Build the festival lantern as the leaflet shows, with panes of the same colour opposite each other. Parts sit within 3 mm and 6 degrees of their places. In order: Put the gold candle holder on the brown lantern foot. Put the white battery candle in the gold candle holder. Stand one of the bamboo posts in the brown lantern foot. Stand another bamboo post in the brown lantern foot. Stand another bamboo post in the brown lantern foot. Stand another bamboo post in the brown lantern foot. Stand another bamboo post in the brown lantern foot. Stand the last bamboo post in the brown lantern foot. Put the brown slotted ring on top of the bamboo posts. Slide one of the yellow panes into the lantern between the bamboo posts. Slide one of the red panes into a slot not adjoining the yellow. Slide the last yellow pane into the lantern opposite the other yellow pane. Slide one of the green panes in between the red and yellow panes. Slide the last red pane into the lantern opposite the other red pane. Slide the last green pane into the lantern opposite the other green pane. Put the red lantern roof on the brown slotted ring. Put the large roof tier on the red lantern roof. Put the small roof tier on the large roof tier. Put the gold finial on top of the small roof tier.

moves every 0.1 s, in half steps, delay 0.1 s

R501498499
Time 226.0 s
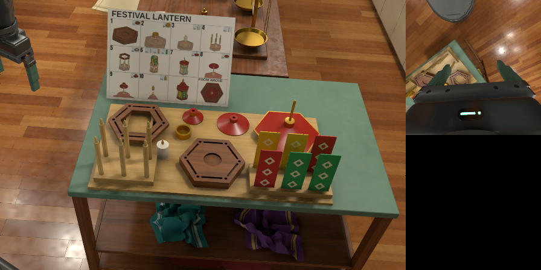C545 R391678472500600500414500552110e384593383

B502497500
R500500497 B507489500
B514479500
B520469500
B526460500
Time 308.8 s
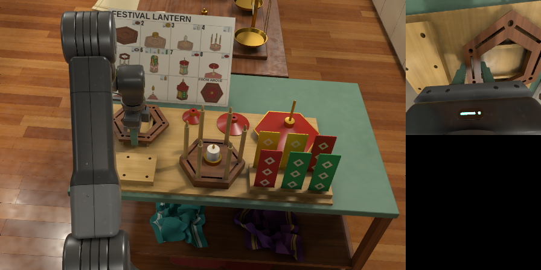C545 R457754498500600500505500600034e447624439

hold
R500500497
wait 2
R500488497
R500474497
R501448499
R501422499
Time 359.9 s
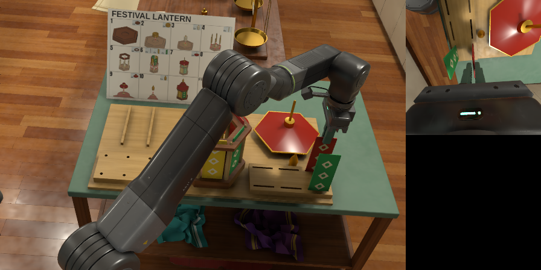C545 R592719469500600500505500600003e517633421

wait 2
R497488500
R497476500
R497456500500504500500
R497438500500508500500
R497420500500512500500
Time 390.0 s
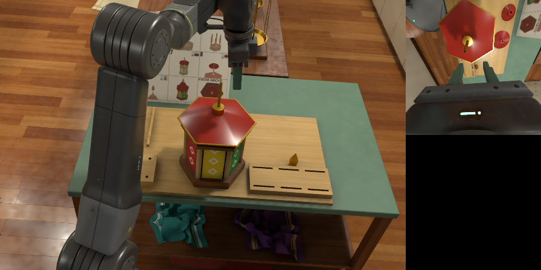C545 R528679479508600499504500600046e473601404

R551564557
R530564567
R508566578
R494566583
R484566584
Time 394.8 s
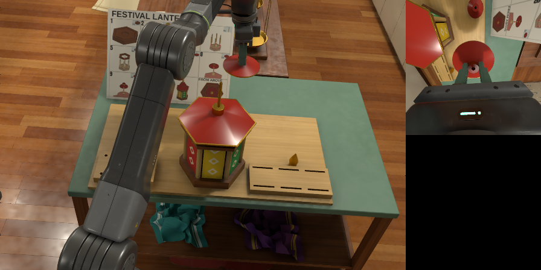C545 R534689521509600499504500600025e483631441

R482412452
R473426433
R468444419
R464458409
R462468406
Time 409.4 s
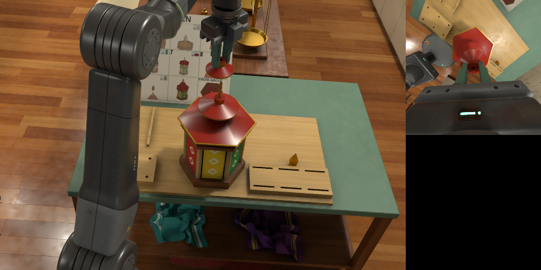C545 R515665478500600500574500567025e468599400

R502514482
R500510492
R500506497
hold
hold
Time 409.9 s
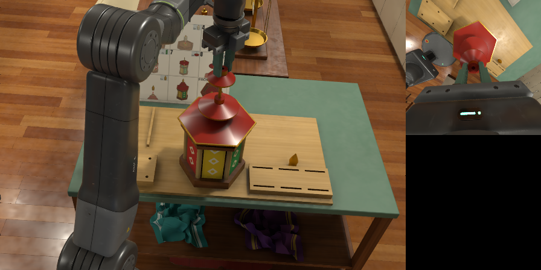C545 R516668475500600500574500568025e468597396

R499498499
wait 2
R499504499
R500508497
R500512497
R500516497
R499524499
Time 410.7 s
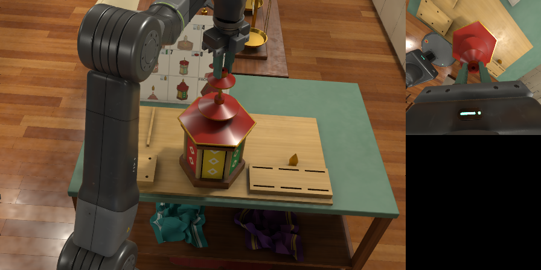C545 R516670475500600500574500567025e468598397

R499528499
R499532499
R500536497
R500534497
R500530497
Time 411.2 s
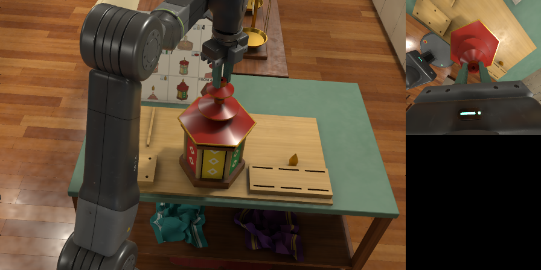C545 R516678475500600500574500567025e469598398

R499520499
R497512497
R499504499
hold
hold
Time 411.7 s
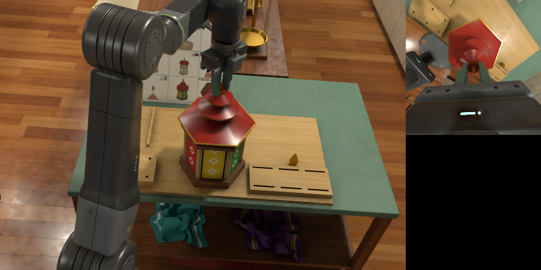C545 R516683475500600500574500567025e469599399

R500500497500500500521
hold
hold
hold
hold
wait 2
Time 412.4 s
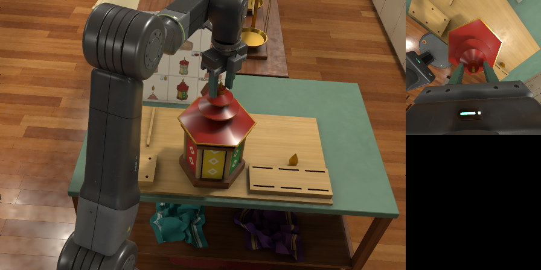C545 R516684475500600499574500567046e469599399

hold
R499488499
R500476497
R503464495
R509458492500502500503
R518464487500506500500
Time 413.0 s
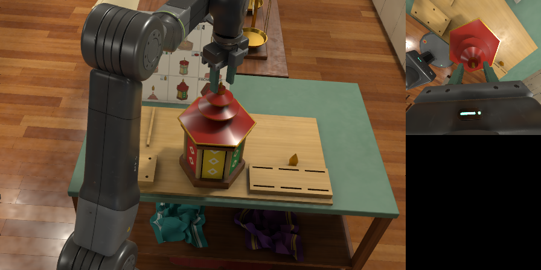C545 R517678474500600500574500567046e469598398

R529480482500510500500
R543506476500516500500
R553532472500522500503
R563554471500526500500
R568566474501528499500
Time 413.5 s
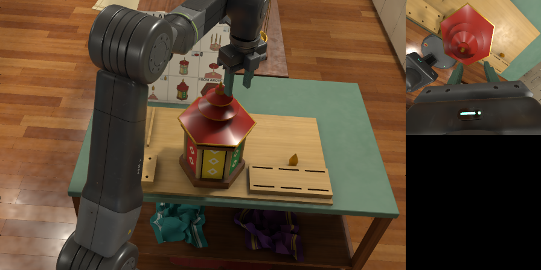C545 R527679469500600500583501556049e472598397

R572570482501528499500
R571572490500526500500
R572574503500526500500
R572576511500526497500
R571574517500526497500
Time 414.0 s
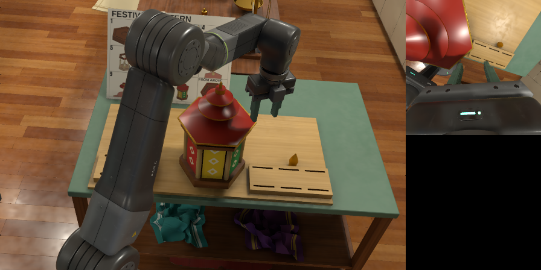C545 R547699467499600500594501534049e484605406

R570572521500526500500
R569572524500526500500
R568574525501526499500
R565576522501526499500
R561578521501526499500
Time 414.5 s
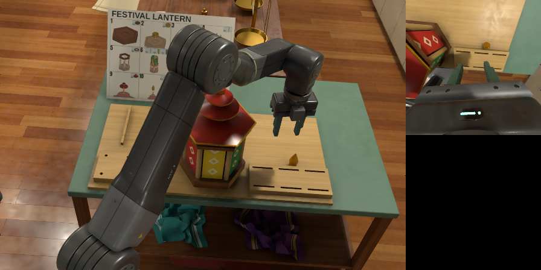C545 R566719473499600500600501510049e500619419

R551576519500522497500
R539570514500516497500
R524558508
R512544505
R503526500
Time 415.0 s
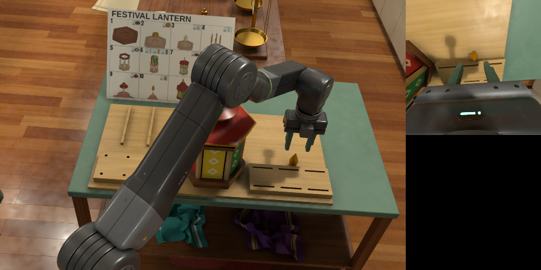C545 R577738477500600500600500495049e512634427

R500514500
R499504499
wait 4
R497498500
hold
hold
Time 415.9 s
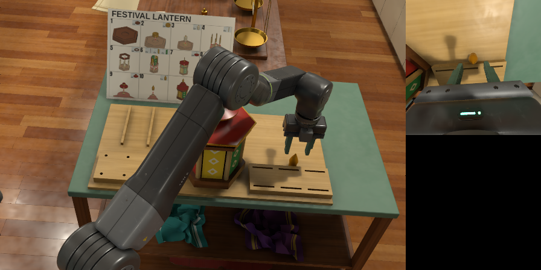C545 R577741478500600500600500496049e513637428

R497498500
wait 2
R499512499
R499526499
R497540500
R497544500
R497542500
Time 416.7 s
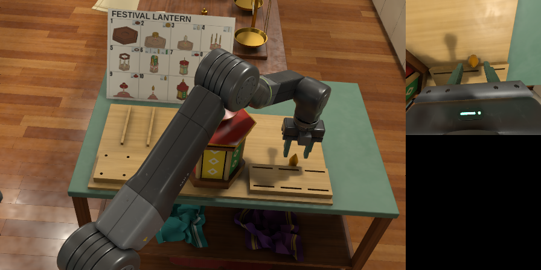C545 R577746478500600500600500496049e514639430

R500534500500500500460
R499520499500500500460
R499508499500500500460
hold
R499500499500500500460
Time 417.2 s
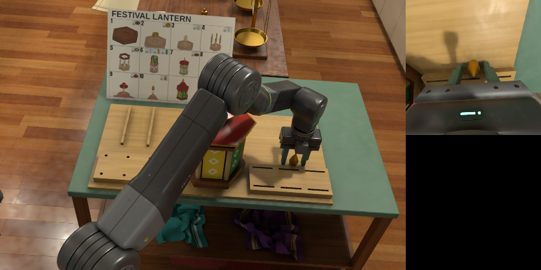C545 R577754478500600500600500496046e515643432

R499498499500500500473
hold
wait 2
R497488500
R497474500
R497450500
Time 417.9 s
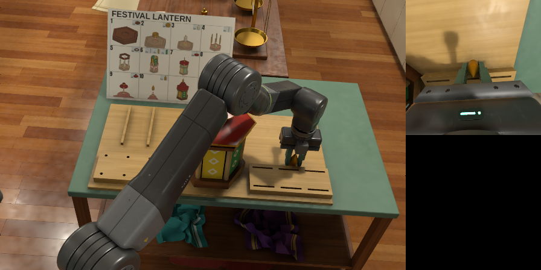C545 R577752478500600500600500496026e515642431

R497428500
R492408500
R485400498
R472396498
R460400498
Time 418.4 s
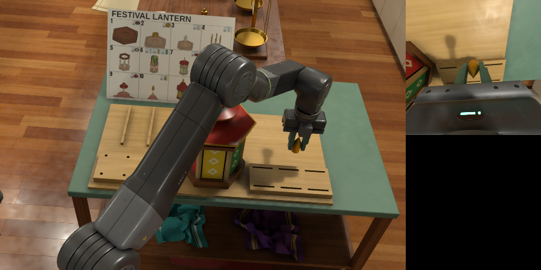C545 R576734478500600500600500496026e510633427

R446406497
R437410495
R427414496
R424418496
R422422497
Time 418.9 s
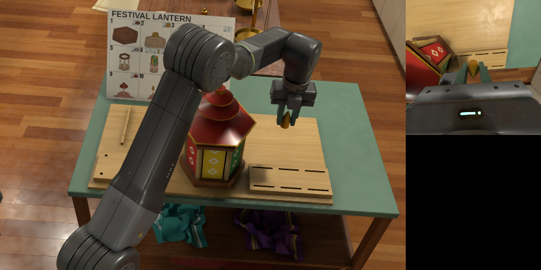C545 R561709477500600500600500496026e497617419

R422422497
R421422495
R422422494
R422422494
R422422497
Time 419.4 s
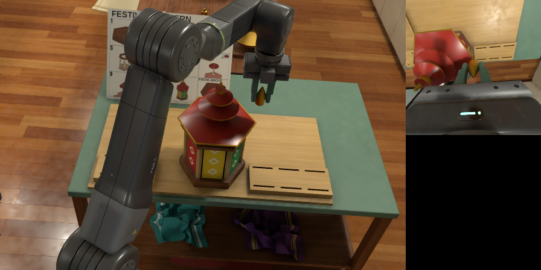C545 R541689476500600500600500496026e482605409

R422426497
R427432496
R437446495
R446464497
R462488496
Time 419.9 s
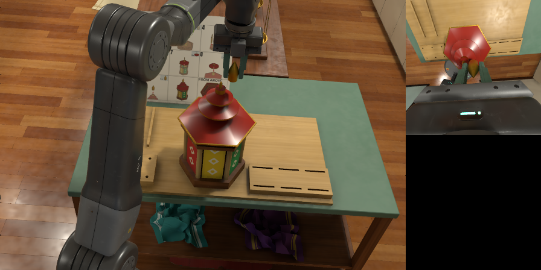C545 R520669475500600500600500496026e469598398

R476504497
R489510497
R496508498
R499506499
hold
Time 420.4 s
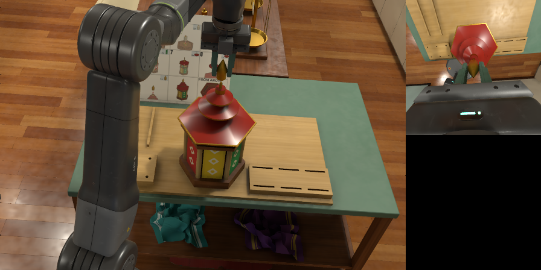C545 R516670475500600500600500496026e468598397

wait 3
R500498497
hold
hold
R499498496
hold
hold
R500504497
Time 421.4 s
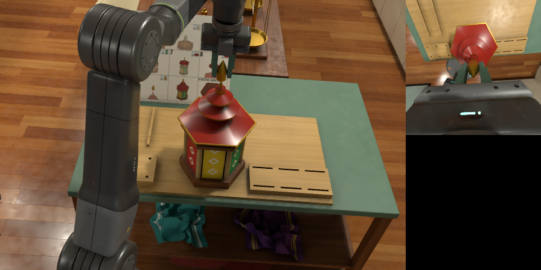C545 R516671475500600500600500496026e468598397

R502510496
R500516497
R499518496
R497522497
R500520497
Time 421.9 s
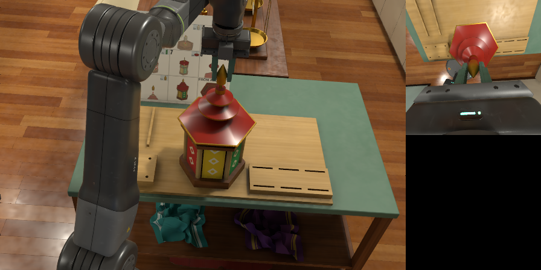C545 R516674475500600499600500496026e468598397

R499516499
R500512497
R499506499
hold
hold
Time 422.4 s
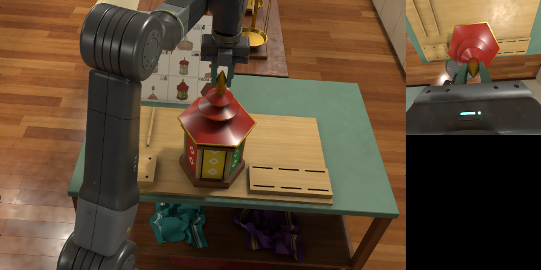C545 R516678475500600500600500496026e469598398

R500502497
hold
R500502497500500500524
hold
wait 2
R499502499
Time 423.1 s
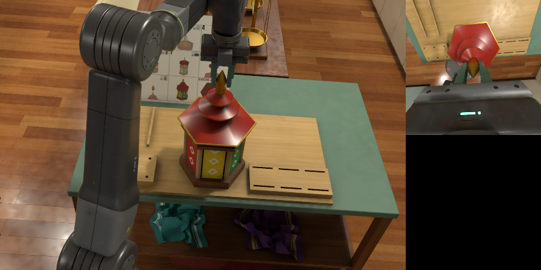C545 R516678475500600500600500496038e469598398

hold
hold
hold
R500490497
R500478497
R497460497
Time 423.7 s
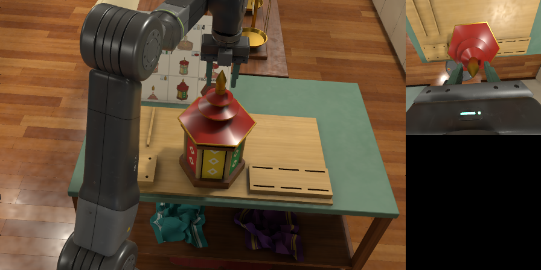C545 R516677475500600499600500496050e469598398

R497448497
R498436494
R495434488
R487438474
R478448460
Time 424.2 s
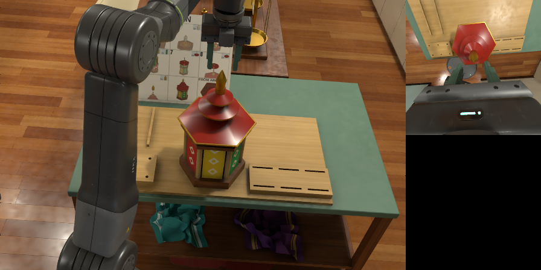C545 R515662473500600500600500496050e468597395

R471460446
R465472437
R467482439
R471488446
R480492462
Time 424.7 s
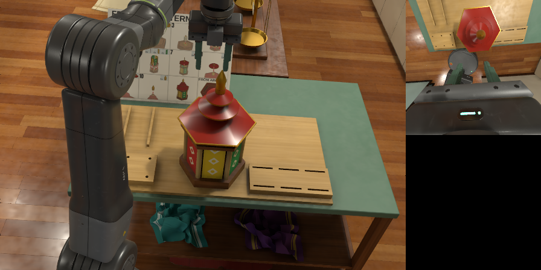C545 R507654459500600500600500496050e462593381

R489494478
R495498491
hold
hold
R500500497
hold
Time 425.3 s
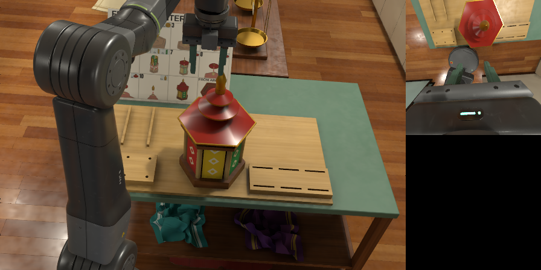C545 R505653455500600500600500496050e459592375

hold
hold
hold
hold
hold
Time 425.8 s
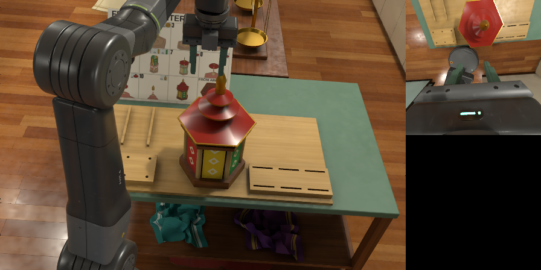C545 R505654455500600500600500496050e459592375

hold
hold
hold
hold
hold
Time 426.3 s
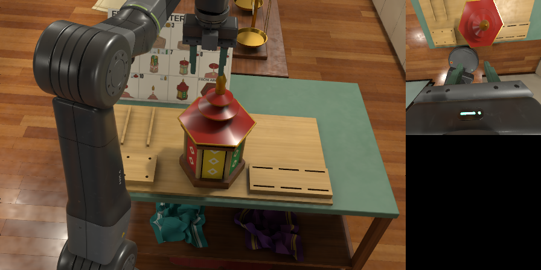C545 R505654455500600500600500496050e459592375

done
